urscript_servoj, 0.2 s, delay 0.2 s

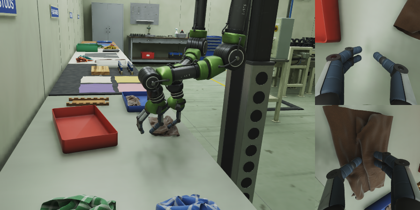R joints -51 -5 81 14 -86 54, 311 36 845, 40 -2 -92, 91 -7 40, 28, tips 0 -23 145, 12 22 146, -12 22 147. L joints 6 -2 84 13 -108 -2, 434 202 888, 27 -20 -94, -96 -16 -24, 27, tips 0 22 146, 12 -21 146, -12 -21 146. Torso joints 830. Base. Camera 637 1257 1316, -22 -93 -29, -98 21 4
servoj([-0.8988, -0.0876, 1.4210, 0.2384, -1.4939, 0.9347]) # right
rq_move(199) # right
set_thumb([0.000, -0.023, 0.145]) # right
set_index([0.012, 0.022, 0.146]) # right
set_middle([-0.012, 0.022, 0.147]) # right
servoj([0.1008, -0.0294, 1.4731, 0.2265, -1.8916, -0.0285]) # left
rq_move(201) # left
set_thumb([0.000, 0.022, 0.146]) # left
set_index([0.012, -0.021, 0.146]) # left
set_middle([-0.012, -0.021, 0.146]) # left
set_torso([0.830])
set_base([0.000, 0.000, 0.0000])

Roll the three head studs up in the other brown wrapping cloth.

servoj([-0.9000, -0.0923, 1.4352, 0.2380, -1.5052, 0.9391]) # right
rq_move(214) # right
set_thumb([0.000, -0.019, 0.145]) # right
set_index([0.012, 0.017, 0.146]) # right
set_middle([-0.012, 0.017, 0.147]) # right
servoj([0.1008, -0.0295, 1.4741, 0.2266, -1.8924, -0.0283]) # left
set_index([0.012, -0.022, 0.147]) # left
set_middle([-0.012, -0.022, 0.147]) # left
